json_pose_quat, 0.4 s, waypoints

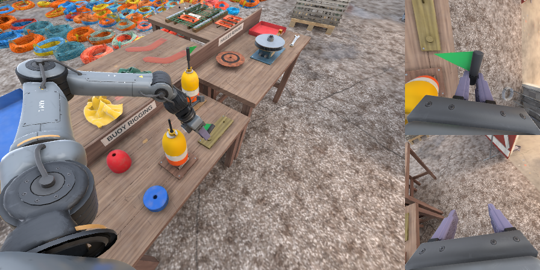R 652 -130 1167, 70 12 -71, 17 -99 0, 70. L 428 451 974, 41 -30 -86, 9 -93 37, 18. Base. Head 60 53. Camera 197 64 1579, 30 52 -80, 87 -49 0
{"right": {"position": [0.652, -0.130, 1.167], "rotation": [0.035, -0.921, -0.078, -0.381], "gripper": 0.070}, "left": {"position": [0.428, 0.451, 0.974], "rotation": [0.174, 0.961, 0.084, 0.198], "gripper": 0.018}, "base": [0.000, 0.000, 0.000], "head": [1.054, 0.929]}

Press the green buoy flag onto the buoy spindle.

{"left": {"position": [0.399, 0.464, 1.038], "rotation": [0.237, 0.911, -0.073, 0.329], "gripper": 0.000}, "head": [1.051, 0.930]}
